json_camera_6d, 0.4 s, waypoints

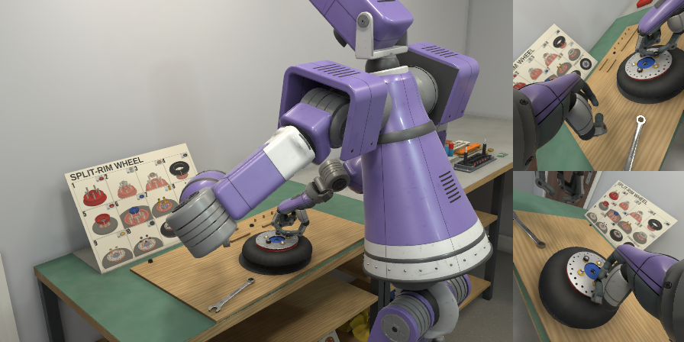R 89 185 1489, -9 96 28, -96 -16 24, 2, tips 17 35 105, 18 58 108, 7 45 63, -10 43 56. L -83 186 1341, 5 95 31, 24 29 -93, 9, tips 17 -30 106, 18 -64 108, 6 -43 74, -10 -40 66. Base. Camera 709, -5 -95 -31
{"right": {"position": [0.089, 0.185, 1.489], "rotation": [-0.274, 0.245, -0.930, -0.958, -0.161, 0.239], "gripper": 0.002, "thumb": [0.017, 0.035, 0.105], "index": [0.018, 0.058, 0.108], "middle": [0.007, 0.045, 0.063], "ring": [-0.010, 0.043, 0.056]}, "left": {"position": [-0.083, 0.186, 1.341], "rotation": [0.970, -0.118, 0.215, 0.241, 0.292, -0.926], "gripper": 0.009, "thumb": [0.017, -0.030, 0.106], "index": [0.018, -0.064, 0.108], "middle": [0.006, -0.043, 0.074], "ring": [-0.010, -0.040, 0.066]}, "base": [0.000, 0.000, 0.000]}

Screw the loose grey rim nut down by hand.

{"right": {"position": [0.090, 0.187, 1.488], "rotation": [-0.925, 0.022, -0.379, -0.368, -0.299, 0.880], "gripper": 0.000, "thumb": [0.018, 0.042, 0.102], "index": [0.020, 0.049, 0.103], "middle": [0.007, 0.045, 0.062], "ring": [-0.010, 0.043, 0.056]}, "left": {"position": [-0.083, 0.185, 1.340], "rotation": [0.970, -0.117, 0.215, 0.241, 0.292, -0.925], "gripper": 0.009, "thumb": [0.017, -0.030, 0.106], "index": [0.018, -0.064, 0.108], "middle": [0.006, -0.044, 0.074], "ring": [-0.010, -0.040, 0.066]}, "base": [0.000, 0.000, 0.000]}
